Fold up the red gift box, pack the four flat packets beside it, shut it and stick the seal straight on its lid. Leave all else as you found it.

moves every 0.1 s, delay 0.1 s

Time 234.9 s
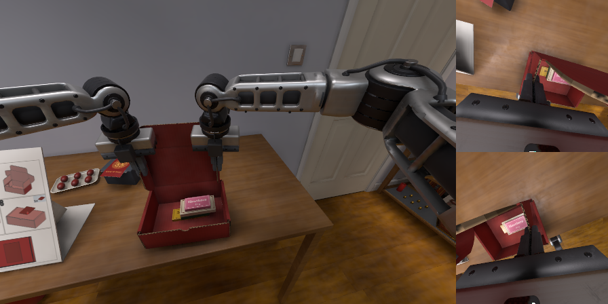C534 R492579343499599513600501498002e561520316 L441579339498599514598499518002e398522274 E486534

hold
hold
R500501499501499501500 L501501499502499499500
R501502497503498501500e504497499 L501502497505498499500
R502504493507497501500 L502504494508497500500
R503506490511497501500 L503506491512496500500
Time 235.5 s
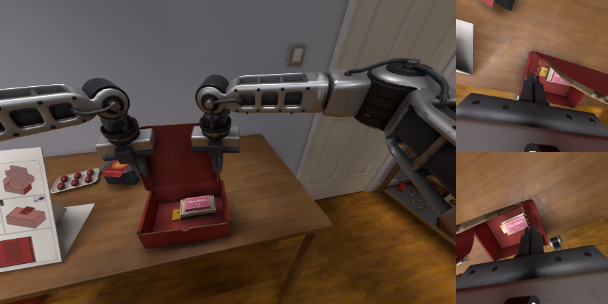C534 R492579343499599516600501500002e562520315 L441580338498599517598499520002e397522273 E486534

R503509487513498502500 L503508488514497501500
R502510486515499502500 L502510486516499501500
R502512486516500502500 L502511486517500501500e486503485
R502513487516500502500 L502512487517500502500
R502514489516499502500 L502513488517500502500
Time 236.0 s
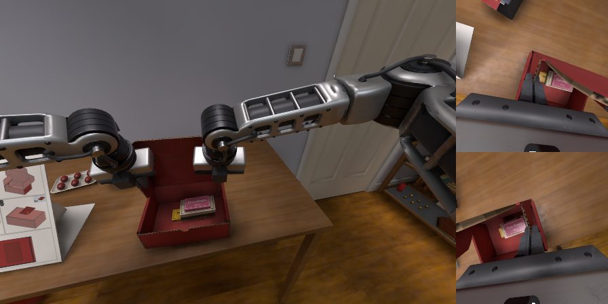C534 R493584336495590542600503503002e566519315 L443584332494590543597496523002e389523266 E486534

R502514490516499502500 L501514490517501502500
R502514491515499502500e489506503 L501514491516502502500
R501513493514499501500 L501513492514501502500
R501512495512499501500 L501512494512501501500
R501510496510499501500 L501511495511501501500
